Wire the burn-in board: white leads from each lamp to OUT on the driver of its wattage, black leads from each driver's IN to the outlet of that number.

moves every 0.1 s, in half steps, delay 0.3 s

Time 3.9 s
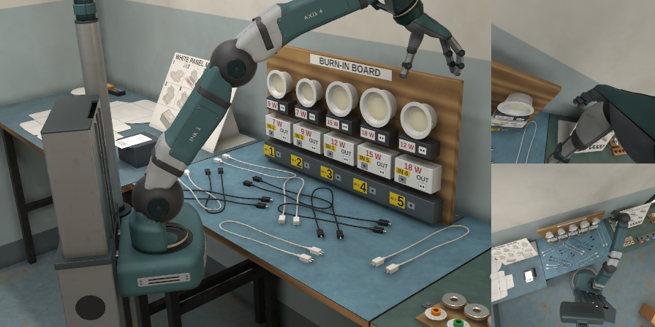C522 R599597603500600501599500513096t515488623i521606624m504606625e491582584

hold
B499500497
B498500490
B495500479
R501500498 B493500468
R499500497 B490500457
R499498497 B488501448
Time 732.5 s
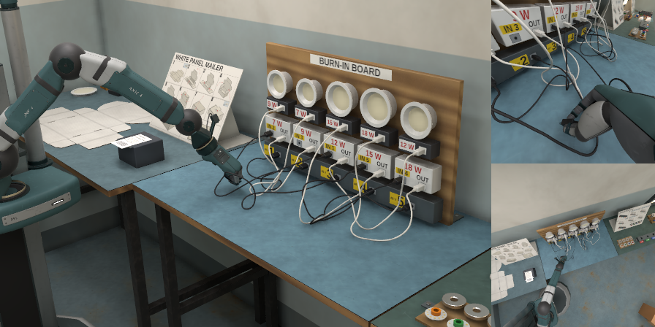C522 R483694691510584553573530438000t513537624i516558626m507544568e381596671

R498480499
hold
R500500500
hold
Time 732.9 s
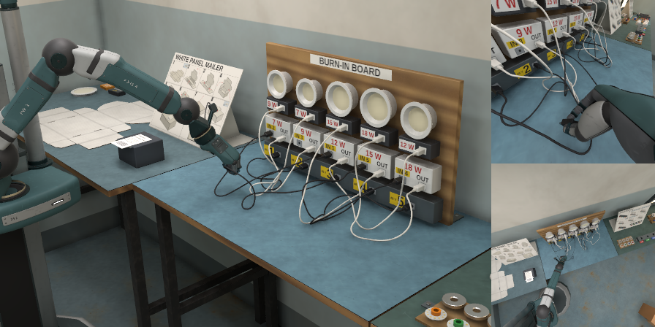C522 R483687691510584553573530438000t513537624i516558626m507544565e377593671

hold
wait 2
R500464487509516486500
R503428474520532473500
R510410461527538467500
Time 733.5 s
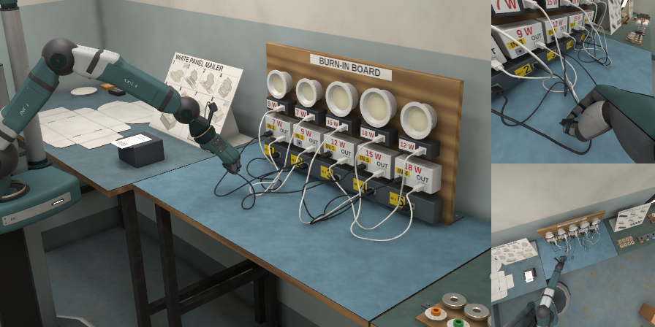C522 R482686691510584553573530438000t513537624i516558626m507544563e377593671

R523420455527536467500
R536430454526534471500
R544436450525530473500
R551440449523528472500
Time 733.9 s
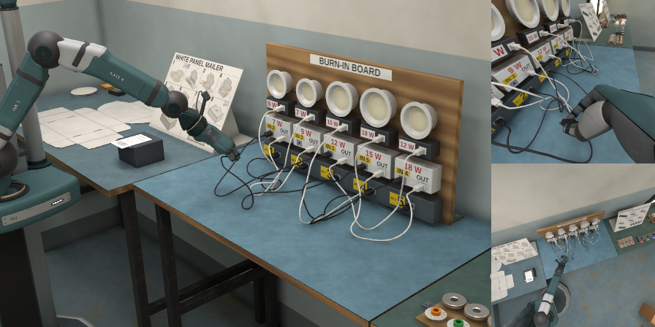C522 R485672685535572559564528428000t513537624i516558626m507544563e369587669

R550448452522524476500
R531466467514516484500
hold
hold
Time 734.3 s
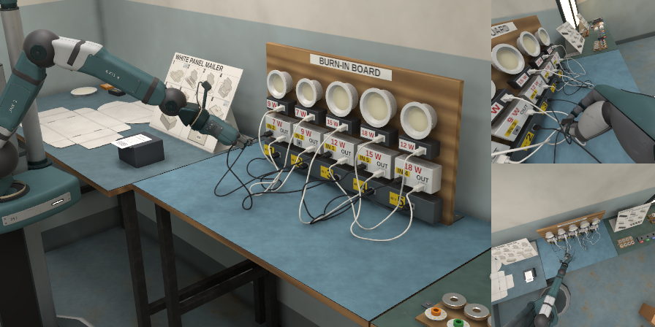C522 R496658676560552560554530421000t513537624i516558626m507544563e367586666

hold
hold
B496500500
B484500500
B470500500
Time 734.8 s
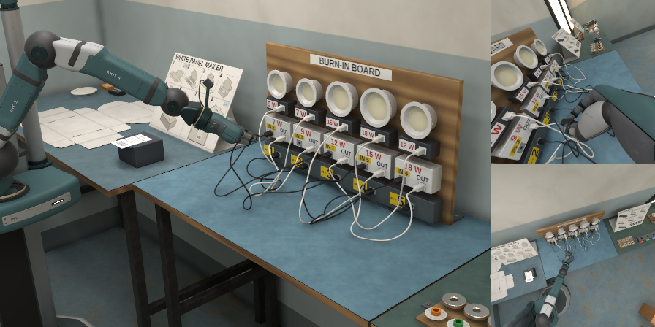C522 R499655673565547560551531420000t513537624i516558626m507544563e368586665

B465500500
B472500500
hold
hold
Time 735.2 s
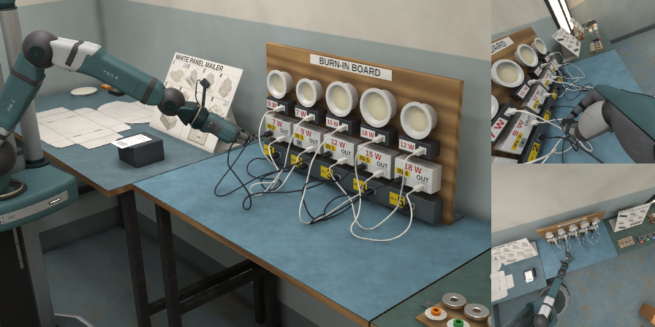C522 R494655677565547560551531420000t513537624i516558626m507544563e364586669

hold
hold
hold
hold
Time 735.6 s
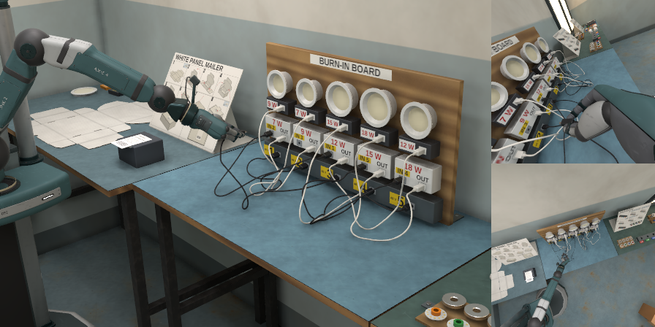C522 R489655682565547560551531420000t513537624i516558626m507544563e359586674

hold
hold
hold
hold
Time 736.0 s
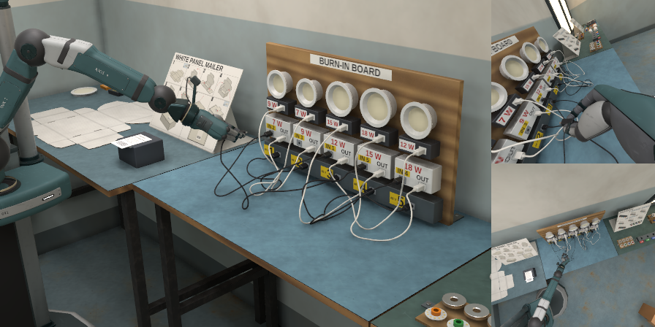C522 R489655682565547560551531420000t513537624i516558626m507544563e359586674

hold
R538500523500496500500
R577500546500492500500
R597504560500492500500
R594502558500492500500
R587508554500492500500
R582520550500494500500
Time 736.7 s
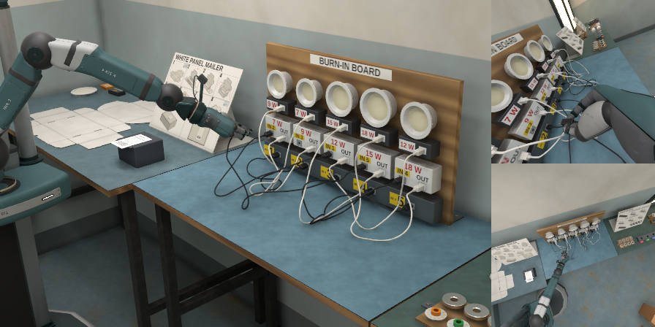C522 R497655686564547561553531421000t513537624i516558626m507544563e365590676

R565538539501496498500
R546550530501496498500
R531560520
R523562513
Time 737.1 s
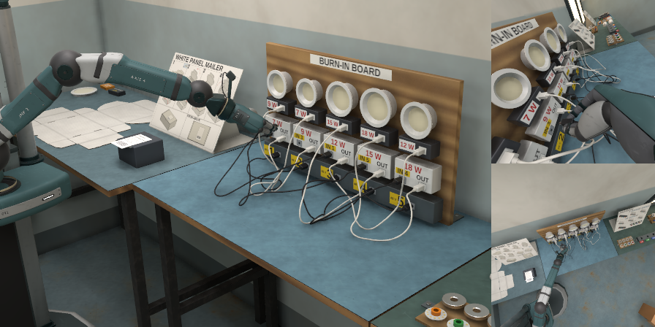C522 R515657698560548565557531424000t513537624i516558626m507544563e379604679

R519554507
R517544506
R518526509501500498500
R517512511
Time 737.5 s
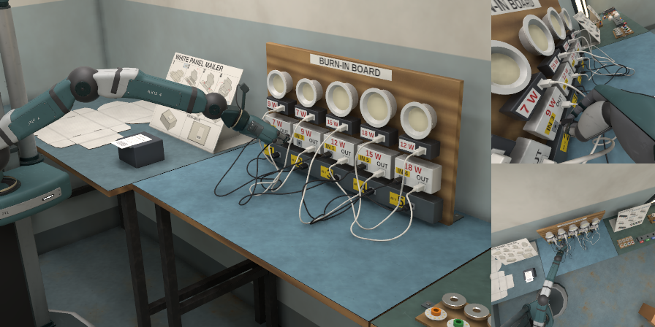C522 R522669703559547566559531425000t513537624i516558626m507544563e387616682

R512502509500498500500
hold
hold
hold
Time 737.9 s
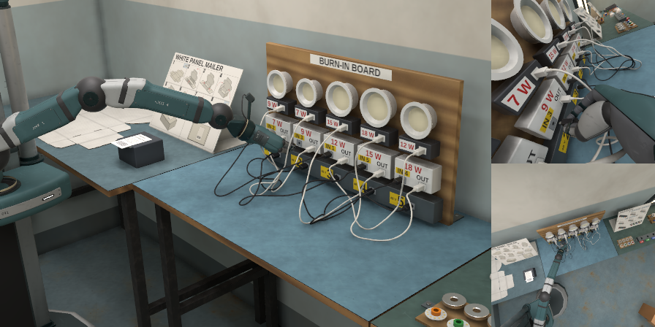C522 R526675705559546566559531426000t513537624i516558626m507544563e391623682

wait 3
R504498501497498501500
R509496505496498505500
R508498507
R504500506499498502500
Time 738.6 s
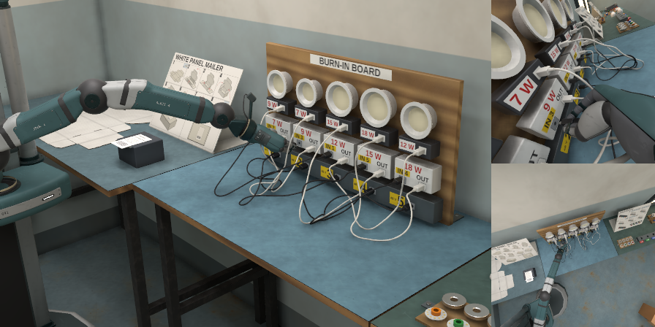C522 R527675705558547566560531426000t513537624i516558626m507544563e391624683

R503498503
R504498501
R504500501
R503500503
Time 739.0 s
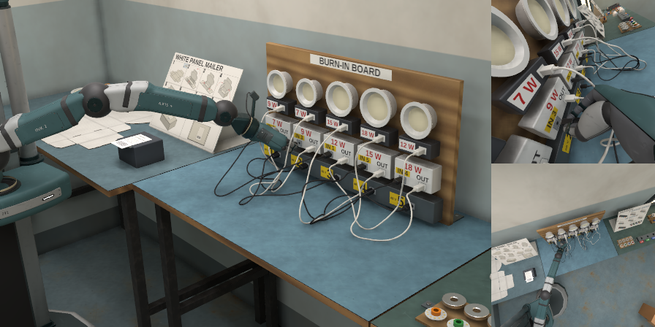C522 R528675706556549566560531426000t513537624i516558626m507544563e393627683

R503500503
R503500503
hold
hold
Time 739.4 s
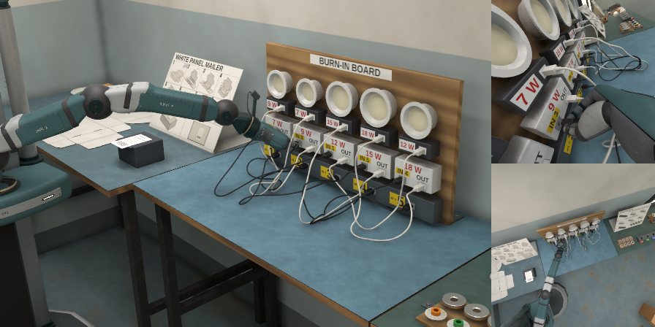C522 R529675707556549567560531426000t513537624i516558626m507544563e393628683

hold
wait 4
R500500504t505526489i505472487m500501500
R500500506t505529486i506469484
R501500509500498500500t505530486i506468484
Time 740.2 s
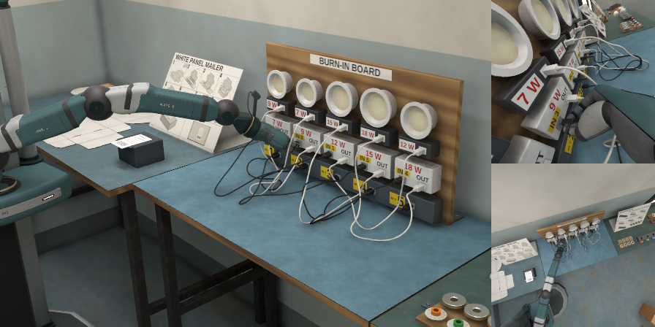C522 R529675707556549567560531426000t513537624i516558626m507544563e393629684

R500500511
R500500511
R500502511
R500502511
